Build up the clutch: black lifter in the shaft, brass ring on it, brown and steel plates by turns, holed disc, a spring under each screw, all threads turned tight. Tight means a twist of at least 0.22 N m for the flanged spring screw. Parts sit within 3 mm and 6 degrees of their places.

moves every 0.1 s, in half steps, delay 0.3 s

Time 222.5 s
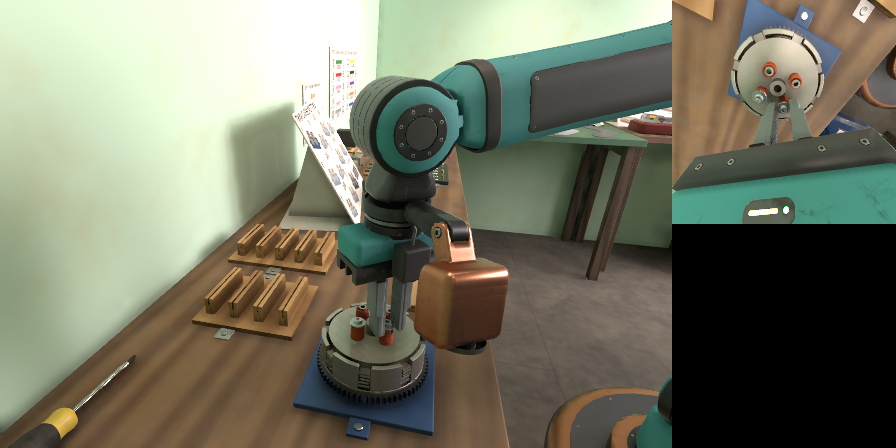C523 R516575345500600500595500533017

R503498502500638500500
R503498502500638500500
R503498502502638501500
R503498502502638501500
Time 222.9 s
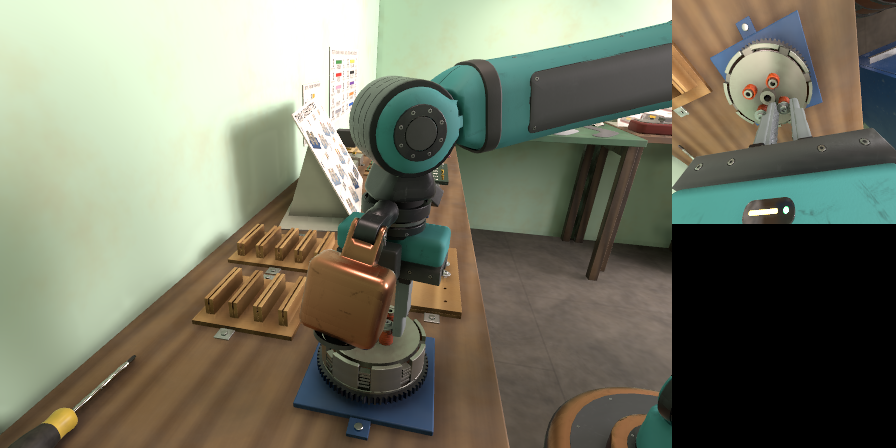C523 R516575345500600500588500452017

R503498502502638501500
R503498502502638501500
R503498502502638501500
R503498502500638500500
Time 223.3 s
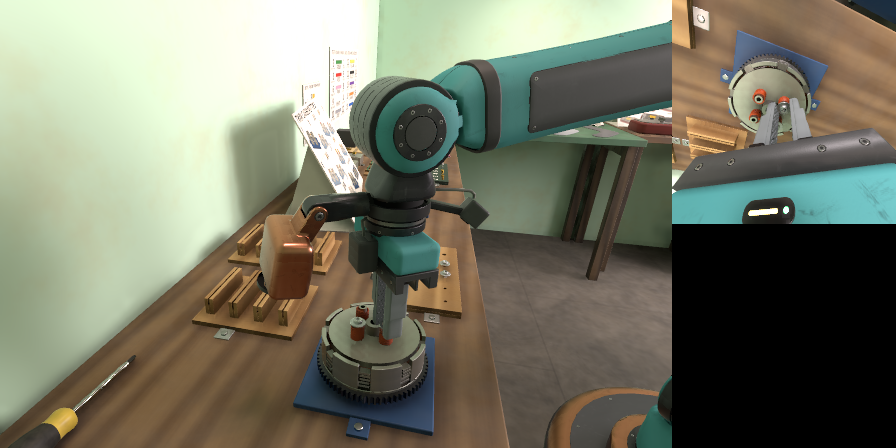C523 R516575345500600500523500403017

R503498502500638500500
R503498502500638500500
R503498502500638500500
R503498502500636500500
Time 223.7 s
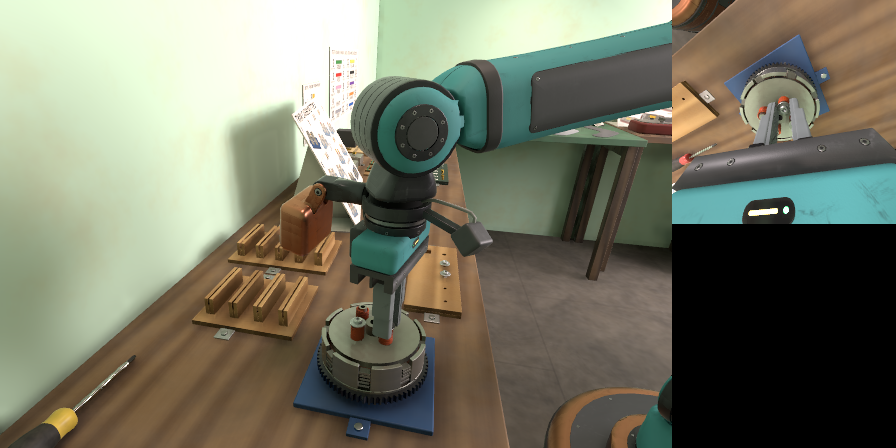C523 R516575345500600500443500418017

R503498502500636500500
R503498502500636500500
R503498502500638500500
R503498502500638500500
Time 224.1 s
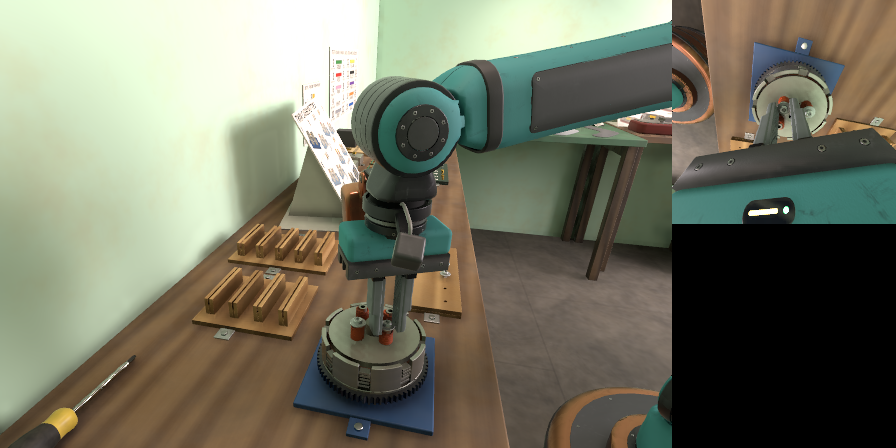C523 R516575345500600500401500488017

R503498502500630500500
R502498501498590499500
hold
R502498501498512499500
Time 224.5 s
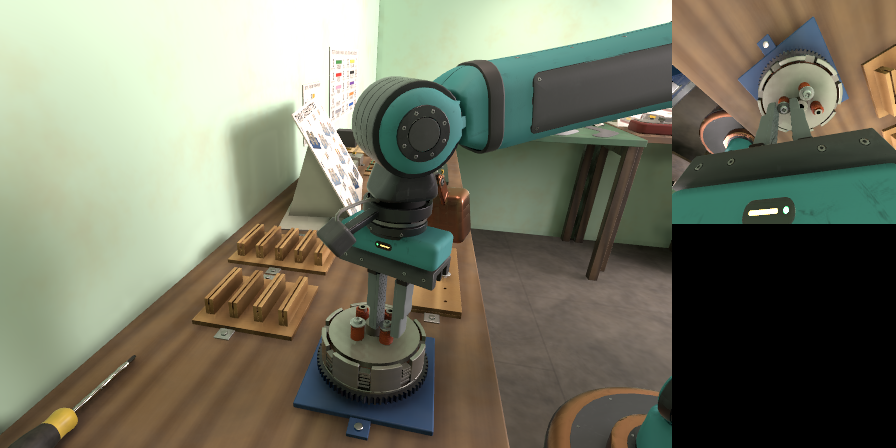C523 R516575345499600500424499565017

R502498501500502500500
hold
hold
hold
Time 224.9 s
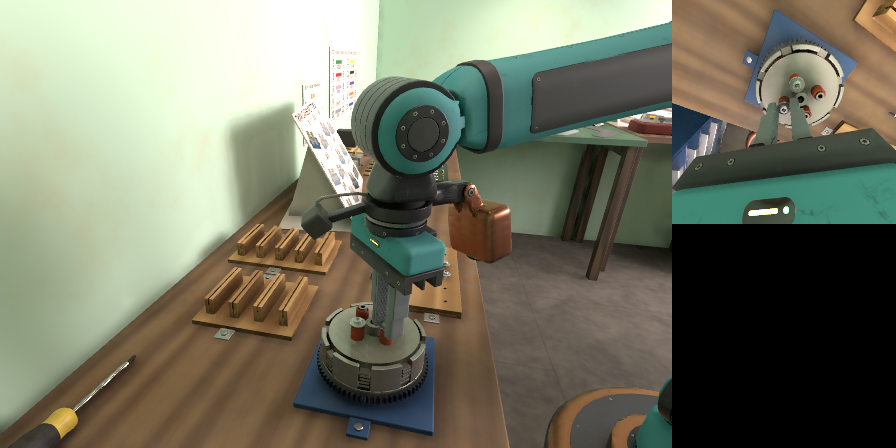C523 R516575345500600500455500590017

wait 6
R503498502500454500510
R502498501500408500505
R502498501500372500500
R502496501500364500500
R504496500500362500500
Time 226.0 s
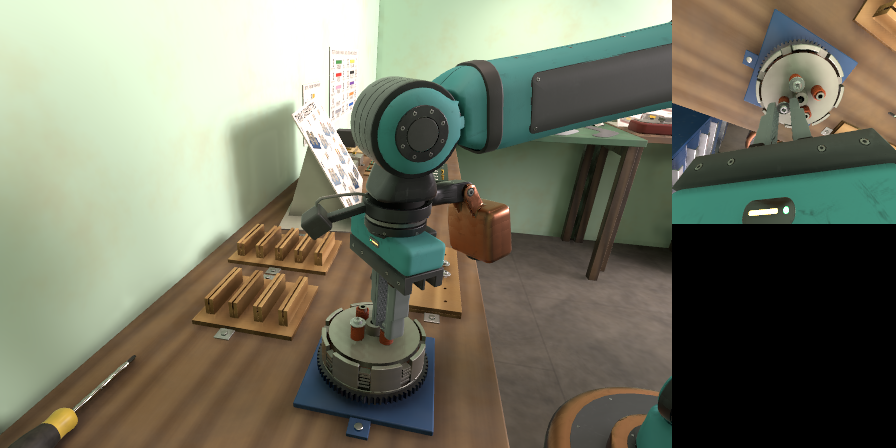C523 R516575345500600500451500587018

R504496500500362500500
R504496500500362500500
R502496501500364500500
R502496501499364502500
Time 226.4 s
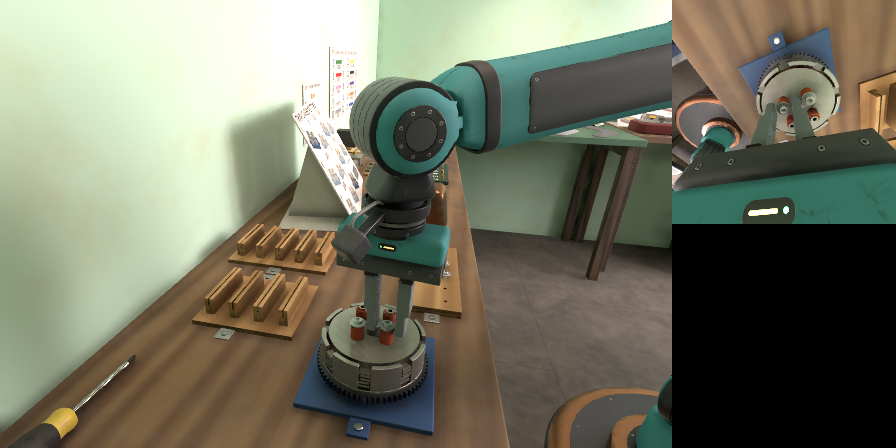C523 R516576345500600500403500526022

R502498501499364502500
R503498502499364502500
R503498502500364500500
R502496501500362500500
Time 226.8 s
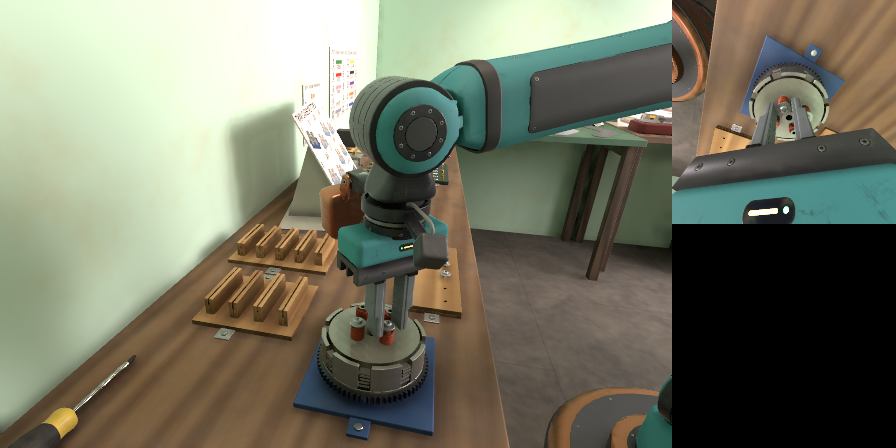C523 R516575345501600500416501446022

R502496501500362500500
R502496501500362500500
R503498502500364500500
R503498502498364499500
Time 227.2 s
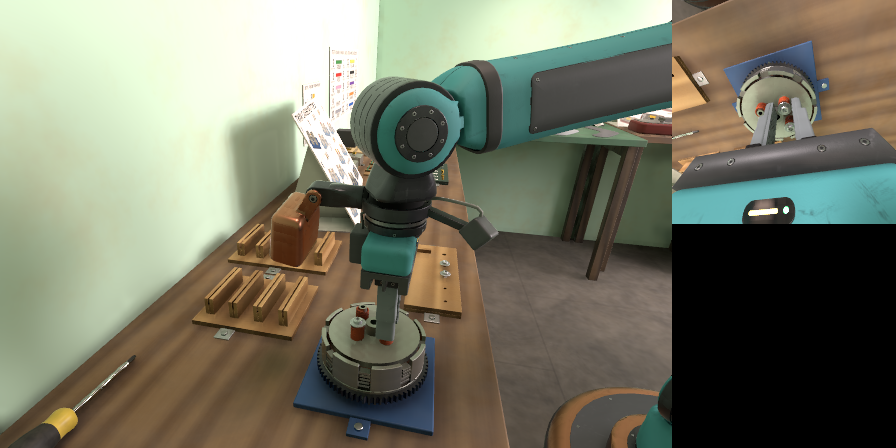C523 R516575345500600500484500401022

R502498501498364499500
R502496501498364499500
R502496501500364500500
R503496502500364500500
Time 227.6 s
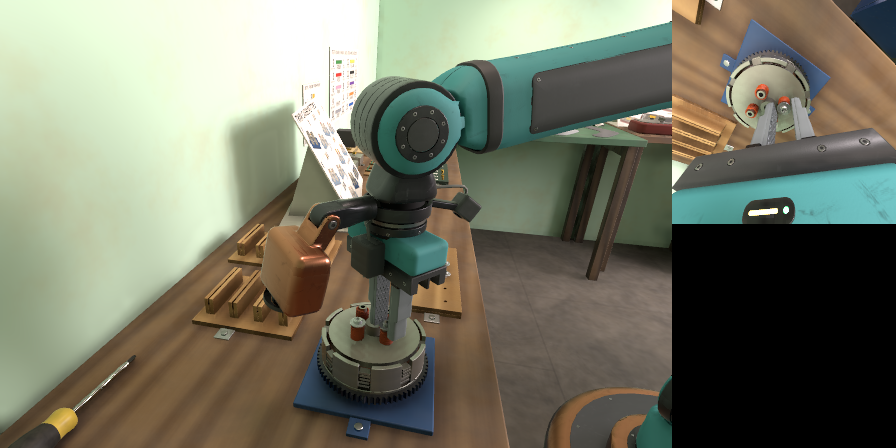C523 R516575345500600501562500422022

R502498501500362500500
R502498501498362499500
R503498499498362499500
R503496499500364500500
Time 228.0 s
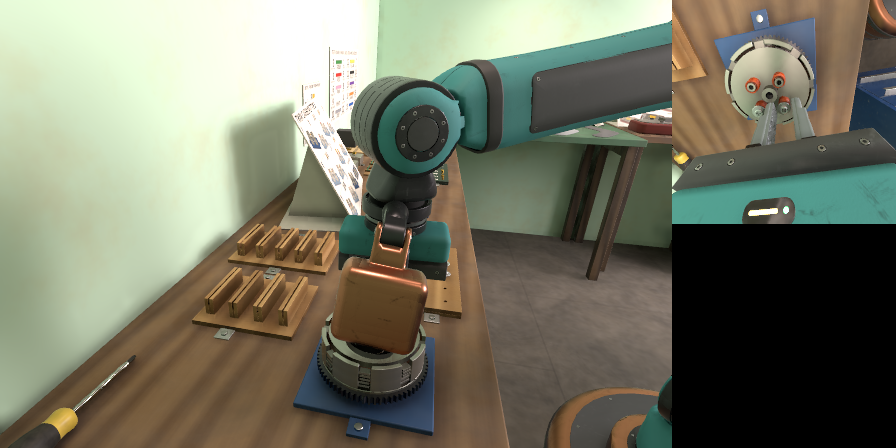C523 R516575345500600501600500493022

R503496499500364500500
R502496501500364500500
R503498502501370498500
R503498502501410498500
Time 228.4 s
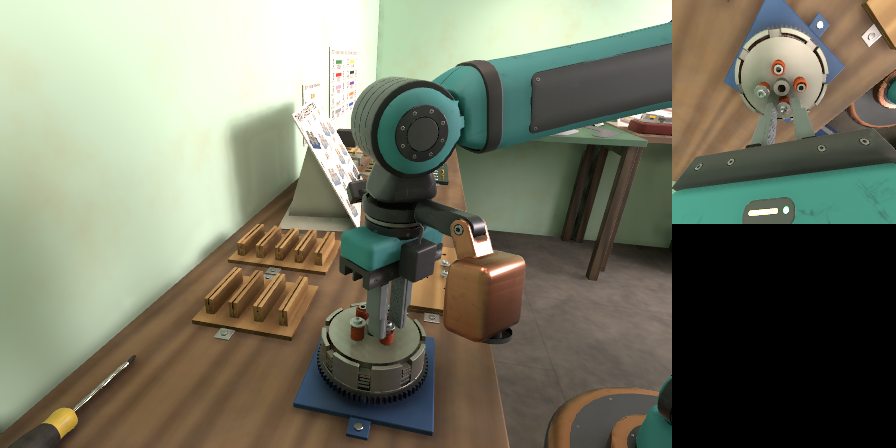C523 R516575345500600500572500570022

R502498501500454500500
R502496501
hold
hold
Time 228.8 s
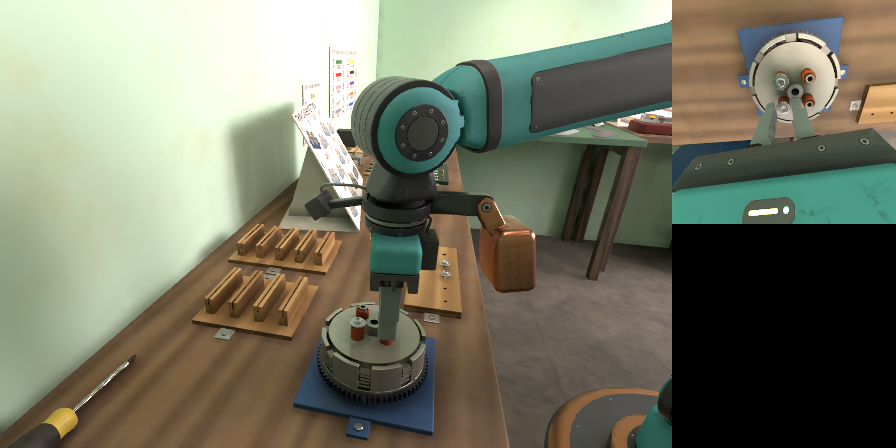C523 R516575345500600500503500600022

hold
hold
R502498501500546500478
R502498501500592500500
R502498501500628500500
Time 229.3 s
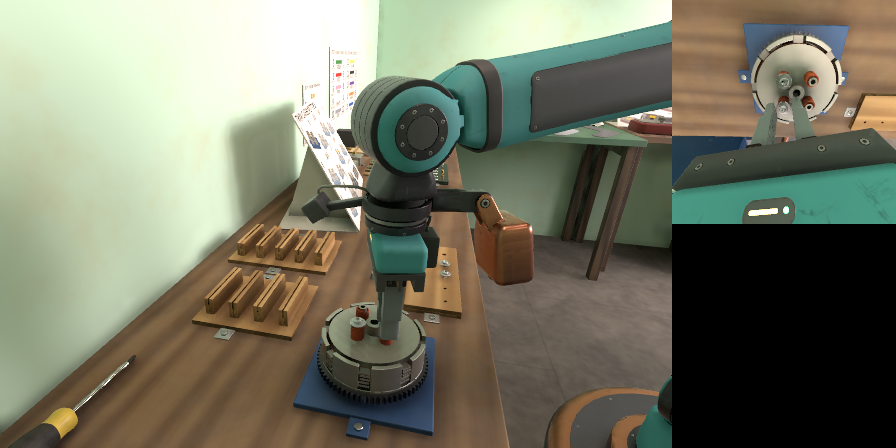C523 R516575345500600500498500600022

R502498501500636500500
R502498501500638500500
R503498502500638500500
R503498502500638500500
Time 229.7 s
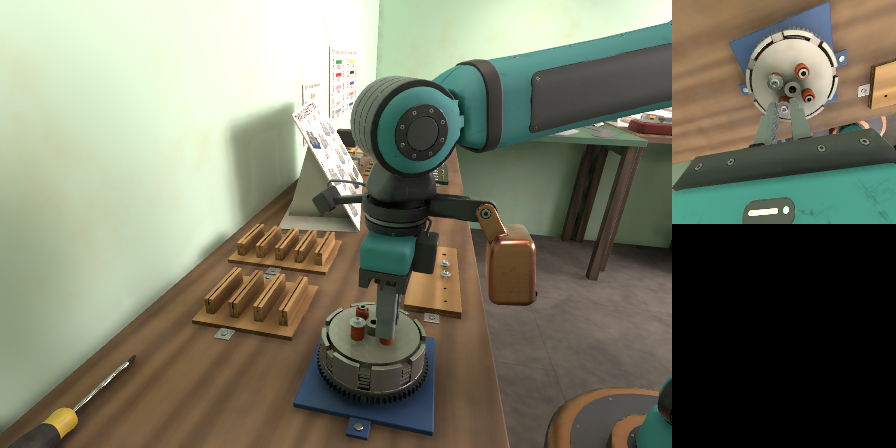C523 R516575345500600500540500592017

R503498502500636500500
R503498502500636500500
R503498502500636500500
R503498502500638500500
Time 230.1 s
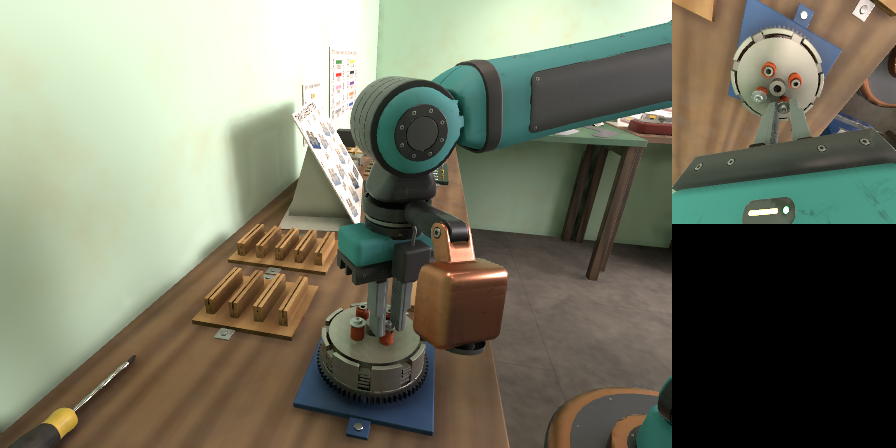C523 R516575345500600500595500532016

R503498502500638500500
R503498502500638500500
R503498502500636500500
R503498502500636500500
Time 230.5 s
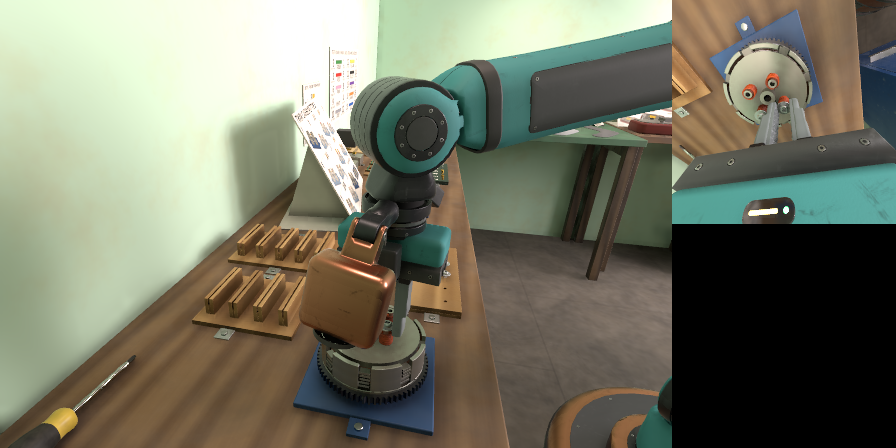C523 R516575345500600500587500451016

R503498502500636500500
R503498502500636500500
R503498502500638500500
R503498502500638500500
